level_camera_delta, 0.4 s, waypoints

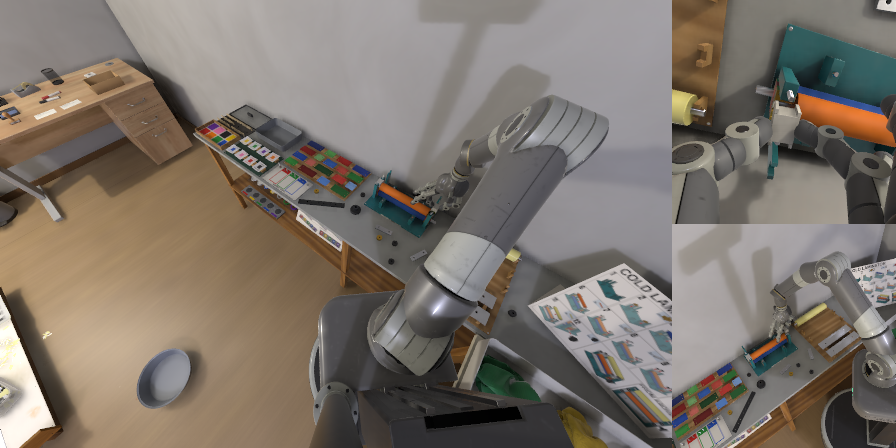R 432 761 584, -5 100 2, -90 -5 44, 18, tips 0 -22 175, 30 96 176, 0 19 178, -30 102 174. Base. Camera 898, 0 84 54, 100 0 0

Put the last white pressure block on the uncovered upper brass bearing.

R500504499500500500485t500522491i500500500m500467484r500505496 B500500500
